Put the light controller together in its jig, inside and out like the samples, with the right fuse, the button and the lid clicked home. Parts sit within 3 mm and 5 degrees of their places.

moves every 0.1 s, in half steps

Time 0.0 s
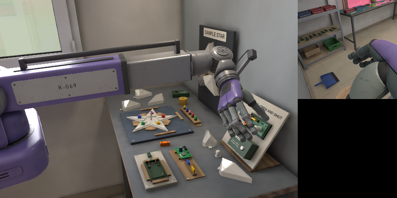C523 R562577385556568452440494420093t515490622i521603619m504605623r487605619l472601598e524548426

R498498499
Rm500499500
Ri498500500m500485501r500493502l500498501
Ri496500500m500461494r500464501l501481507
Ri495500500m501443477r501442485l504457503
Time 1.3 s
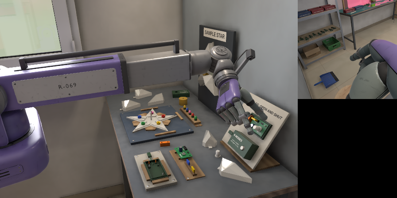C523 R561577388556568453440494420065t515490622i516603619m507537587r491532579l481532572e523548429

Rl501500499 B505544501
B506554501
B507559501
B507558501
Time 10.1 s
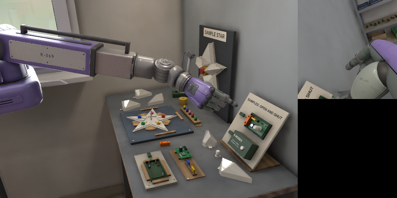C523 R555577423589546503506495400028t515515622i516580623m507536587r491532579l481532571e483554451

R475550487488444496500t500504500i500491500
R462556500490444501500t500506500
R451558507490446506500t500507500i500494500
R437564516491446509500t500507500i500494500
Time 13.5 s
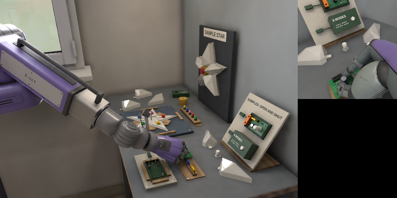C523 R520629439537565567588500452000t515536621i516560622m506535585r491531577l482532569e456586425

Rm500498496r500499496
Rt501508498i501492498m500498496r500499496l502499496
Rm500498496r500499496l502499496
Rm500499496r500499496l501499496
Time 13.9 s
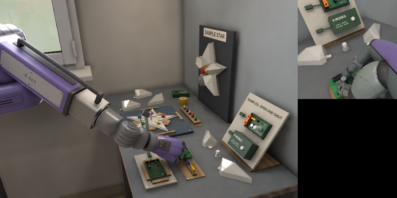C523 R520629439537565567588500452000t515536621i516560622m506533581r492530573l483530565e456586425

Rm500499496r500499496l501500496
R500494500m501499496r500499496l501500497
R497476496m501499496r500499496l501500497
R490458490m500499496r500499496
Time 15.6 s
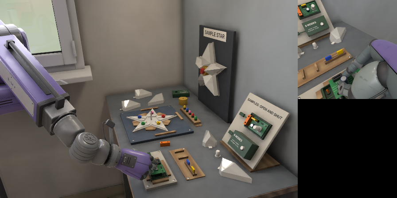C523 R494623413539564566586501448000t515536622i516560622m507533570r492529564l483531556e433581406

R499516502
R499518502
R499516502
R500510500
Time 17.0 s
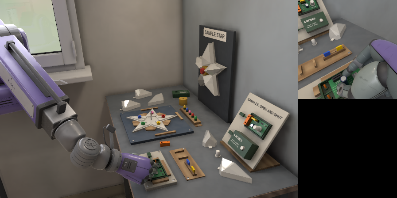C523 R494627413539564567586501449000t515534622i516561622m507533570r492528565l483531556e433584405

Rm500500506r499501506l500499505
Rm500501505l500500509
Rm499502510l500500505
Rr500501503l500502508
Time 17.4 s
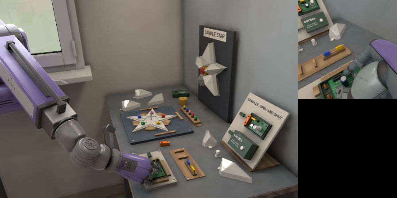C523 R494627413539564567586501449005t515530622i515566623m507534580r492530571l482531563e433584405

Rm500502505r500501503
Rm500501503r500501503l500501506
R500496500m500502504r500501503
R504478500497498501500r500501503
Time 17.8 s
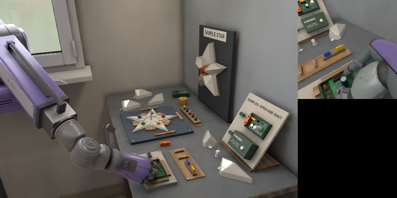C523 R494626413538564567586501449006t515529622i515566623m506536585r492531577l482532569e433584405

R511460501494492503500t500502500i500498500l500501502
R527458501485482508500t500503499i500496499m500500501
R543466500476470510500t501508498i501492499m500499497r500499497l501500498
R555476500471464512500t501500500i500501500m500500501r499500500l501500500
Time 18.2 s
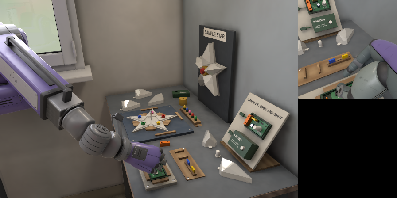C523 R500619413524574563593501463000t515534621i516561622m506536585r492531577l482532569e441575403

R556484501469462511500t500503499i500499500m500499500r500499499l501500500
R558488502467460507500t500498501i500502500m500501502r500500501l500500502
R556492501466462504500
R554492502464464503500
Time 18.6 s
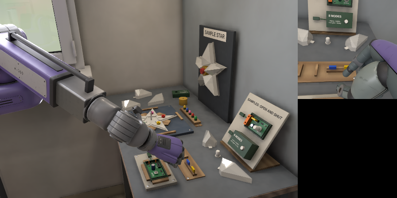C523 R511618412505588547599501489002t515533622i516562622m506537587r492531578l482532571e459568401

R553494503463464501500
R549494506462464498500
R544496503463466496500
R540496506460470494500
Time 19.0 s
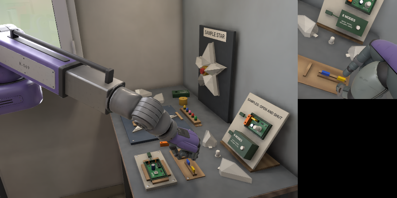C523 R521617412496597522599501515002t515532622i516563622m506537587r492531578l482532571e473563404

R536496506461474493500
R525498504468480492500
R516498504477486492500
R508498502487494495500
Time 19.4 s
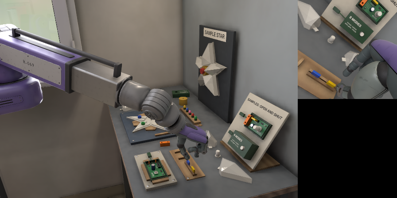C523 R526617412500600501596500527002t515532622i516563622m506537587r492531578l482532571e478561410

hold
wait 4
R497498501
hold
hold
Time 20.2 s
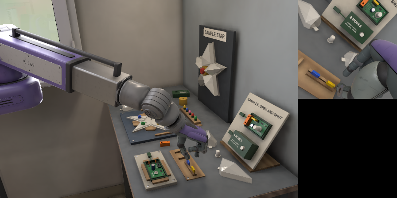C523 R526617412500600500596500527002t515532622i516563622m506537587r492531578l482532571e478561411

hold
hold
R501516503
R501530503
R502536501
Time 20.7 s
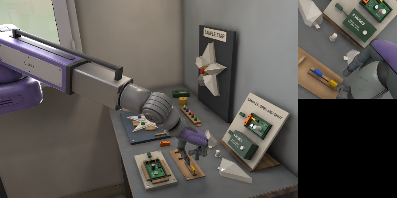C523 R526621412500600500596500527002t515532622i516563622m506537587r492531578l482532571e479563411

R502530501
R502526501
R501526503
R501524503
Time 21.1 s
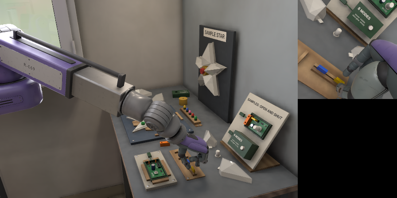C523 R527627412500600500596500527002t515532622i516563622m506537587r492531578l482532571e479569411

R501520503
R500512500
hold
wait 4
Rt499503500i499505501
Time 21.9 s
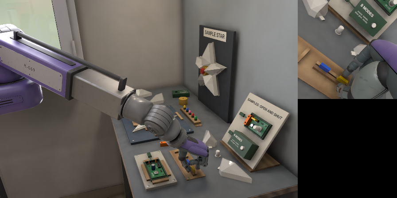C523 R527629412500600500596500527002t515532622i516563622m506537587r492531578l482532571e480571411

Rt499505500i499503501
Rt500505500i500501500
Rt500504500i500496499
Rt500504500i500497500
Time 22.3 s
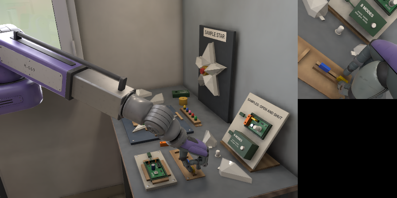C523 R527629412500600500596500527000t515538622i515564622m506537587r492531578l482532571e480571411

Ri500501500
R499500502t500503500i500501500
Rt500504500i500498500
Rt500504500i500498500m500499500
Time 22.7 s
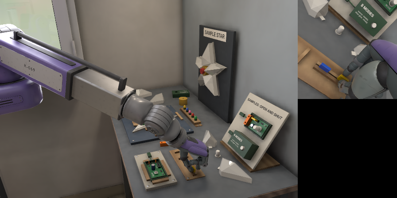C523 R527630412500600500596500527000t515540622i516564622m506537587r492531578l482532571e480571411

Rt500504500i500499500
Ri500498500
Ri501496499
Ri501495499
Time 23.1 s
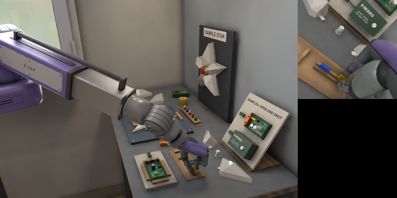C523 R527630412500600500596500527000t515540623i516560622m506537588r492531578l482532571e480571411

hold
Rt499503499i499504501
Ri499504501
Rt500508497i500498500m500499498r500500499l501500499
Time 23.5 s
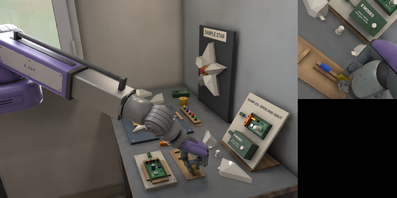C523 R527630412500600500596500527000t515540623i516562622m506537588r492531578l482532571e480571411

Rt501512495i501491498m500498496r500499496l501500497
Rt501516493i502488497m500498496l502499496
Rm500498496r500499496l502499496
Rt501516494i502491497m500498496r500499496l502500496
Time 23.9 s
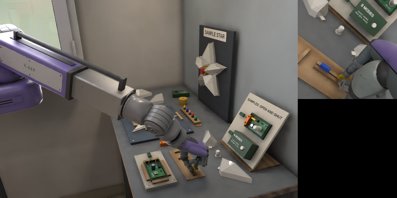C523 R527630412500600500596500527000t516542622i517557621m506537585r492530574l483531566e479571411

Rm500498496r500499496l501499496
R500498500m500498496r500499496l501499496
Rm501498496r500499496l501499496
Rm501498496r500499496
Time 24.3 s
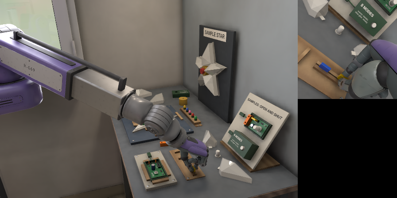C523 R527629412500600500596500527000t516542623i517558621m506536582r492529570l484530561e479571411

Ri501490497m500499496r500499496l500500498
R499484502m500499496r500499496l500501498
R497466501
R478454504499498497500m500499496r500500497l500501499
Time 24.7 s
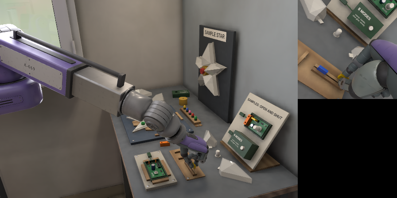C523 R526625412500600500596500527000t516543622i517559621m506536580r492528566l483531558e479569411

R449452507501498494500
R424464511503500490500
R408480514506500489500m501499496r500501498l501500500
R406492515506500489500
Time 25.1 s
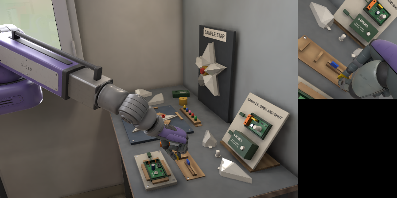C523 R511619415507600502596493528000t516544622i517559622m506536577r492529565l483531557e463564413

R409500512504500488500
R432510509503500490500t501513495m500499497r499500498
R460522506
R483522502
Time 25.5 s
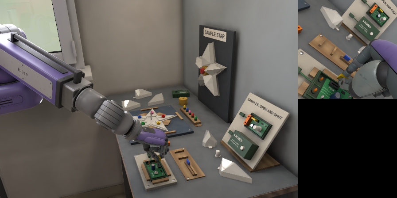C523 R499622417513599504595487527000t516544623i517559622m506535575r492529564l483531557e447566415

Rm500499497
hold
hold
R501500503497500510500m501498498
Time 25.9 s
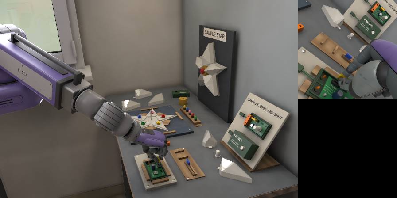C523 R499623417512599504595487528000t516544623i517559622m506535573r492529564l483531557e447567415

R503502504494502520500
R504502502490504527500
R504502502489504528500m500499497
R502506501491504520500
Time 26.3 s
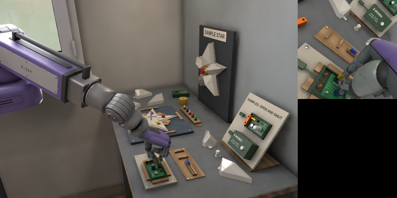C523 R498623417494600498596507526000t516544623i517559622m507534572r492529564l483531557e454564418

R502508501495502509500
hold
hold
hold
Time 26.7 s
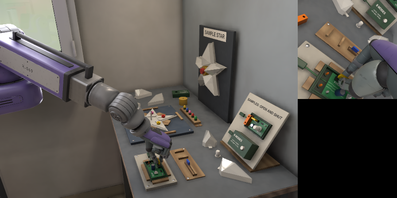C523 R499624417492600496596509525000t516544623i517559622m507534572r492529564l483531557e455564419

Rt503522489i503480493m500499500r500501499l500500502
Rt505533479i506468485
Rt506537476i507465482m500499499
Rt506537476m501499498l501500500
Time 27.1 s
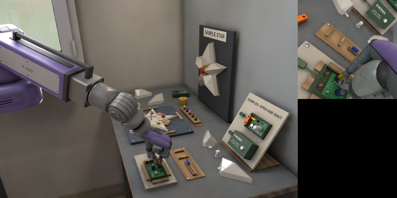C523 R499624417492600496596509525000t516544622i516557621m506534573r492529565l483531557e455564419

hold
Rr500500498
Rm500499498
hold
R500502500
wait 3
R499504502
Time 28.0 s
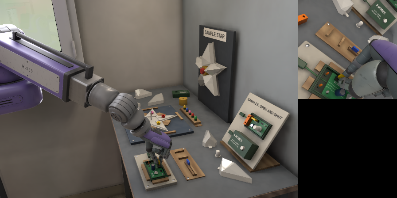C523 R499624417492600496596509525000t516544622i517557621m507534572r492529564l483531557e455564419

R499508502
R497512501
R498514499
R498516499
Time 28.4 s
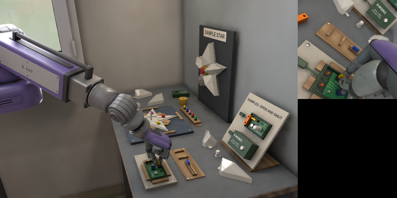C523 R498625417492600496597508525000t515544622i517557621m507534572r492529564l483531557e455565419

R499518502
hold
hold
hold
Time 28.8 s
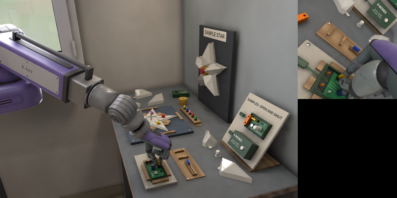C523 R498626417493600496597508525000t515544622i516557621m507534572r492529564l483531557e455565419

R498522499
R498528499
R498528499
R498518499
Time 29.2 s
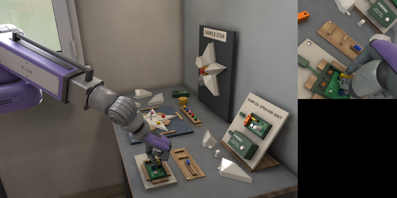C523 R498627417493600497597508525000t515545622i516557621m507534572r492529564l483531557e455566419

R501508498
R501498498
R501498498
hold
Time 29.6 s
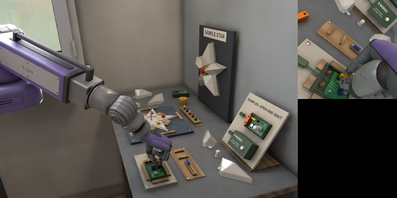C523 R499627417492600496596508525000t515544622i517557621m507534572r492529564l483531557e455566418

hold
R500500500
hold
Rt505531481i506471487m500499498
R500498500t504527485i505476490
Rt503524488i504479492
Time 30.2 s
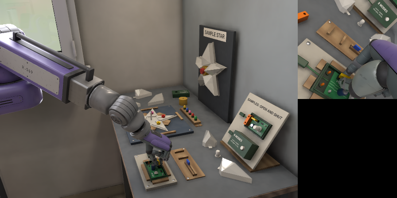C523 R499626417492600496596509525000t515544622i516558621m506534572r492529564l483531557e455566418

Rt503522489i504481493
Rt502520490i503483494
Rt501519491i499484494
Rt500518492
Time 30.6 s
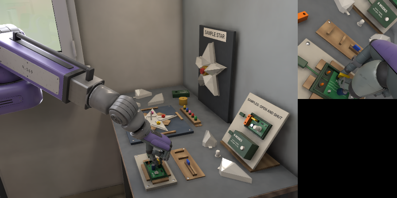C523 R499626417492600496597509525000t515544622i518558622m506533572r492529564l483531557e455566418

Rt502516493i500486496
Rt502508497i502493498m500500499r500500499
R501500498t501500500i502500500m501500500r500499500l499500500
Rt501500500m501500500r499500500l499500500
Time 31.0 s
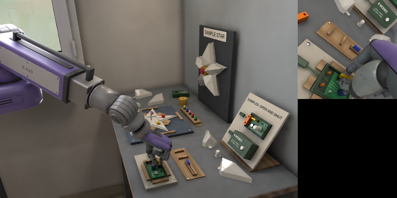C523 R499626417492600496596509525000t515543623i518559622m506534572r493529564l483531557e456566418

Rt500500499i501501500m500499500r500501500l501500500
Rt500499499i500501500r500501500l501500500
Rt500498500i500501500
Rt500495500i500504500
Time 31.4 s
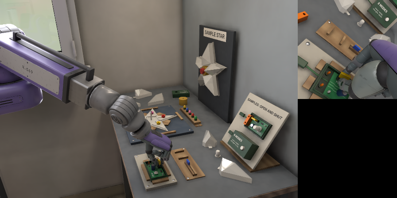C523 R499626417492600496596509525000t516542622i518561622m506533572r492530564l483531556e456566418

Rt499494501i500504501
Ri500502501m500501500
R502500501t498494501i500499500
R502500501t498494501i500497500
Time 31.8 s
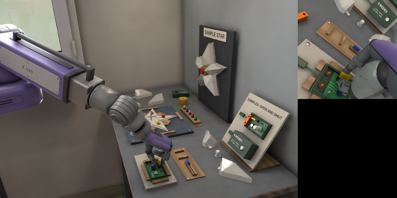C523 R499626417492600496596509525000t516540622i518564623m506534572r492530564l483531556e456566418

R502498501t498494501
R502498501i500497500
hold
R502500501
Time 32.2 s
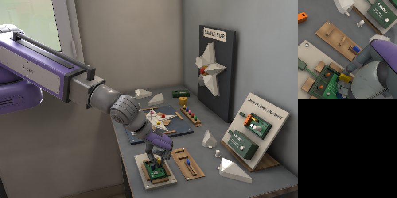C523 R500626417492600496596509525000t516537622i518561622m506534572r492530564l483531556e456565419

Rt498497501
hold
Rt498498501
Rt498499501
hold
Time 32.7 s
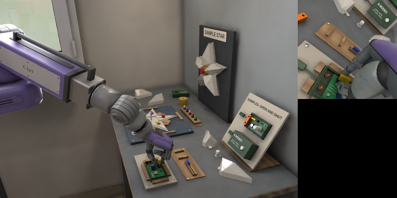C523 R500626417492600496596509525000t516537623i518560622m506534572r492530564l483531556e457565419

hold
R497498501492500498500t498499500
R498496504484502496500t498500500
R497494505479502493500
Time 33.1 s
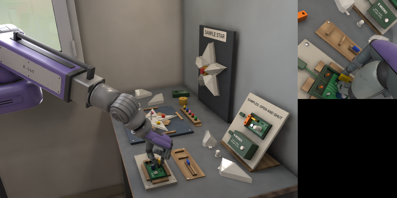C523 R500626417493599491597509524000t515537623i518560622m506534572r492530564l483531556e455565421

R496494507475502491500t499500500
R496494507474502493500t501501500
R496494507476504494500
R498494504480502494500t501500500m500500502r500500501l500500502
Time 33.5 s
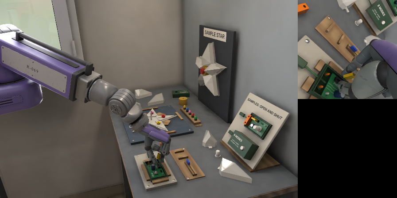C523 R499625418498597474598508520000t515538623i518560622m506534572r492530564l483531556e452564430

R498496504485502494500t501497500i499500500m500500506r500500503l500499504
Rt500496499m500501510r499502505l500501509
R500498500496500498500i498501500m500502510r499501508l500501506
Rm500502507l500501504
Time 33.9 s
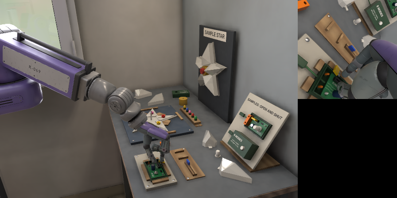C523 R499624418500595468598507519000t515535622i517561622m506535581r492531571l482531563e451565433

Rm500501505r499501503l501500505
Rm500501503r500501503
R499500502r500501503l500500504
Rr500500502
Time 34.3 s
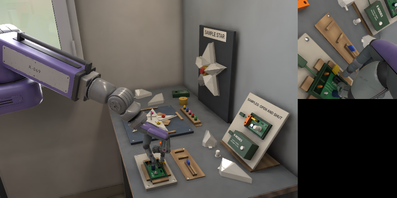C523 R499624418500595468598507519000t515534622i516561622m506536586r492532576l482531568e450565433

R501498503495500504500t500496500i499503500r500500501l500501502
R503494504488502509500t500493500i499507501r500500501
R507490508478504515500
R509488512470506522500l500501501
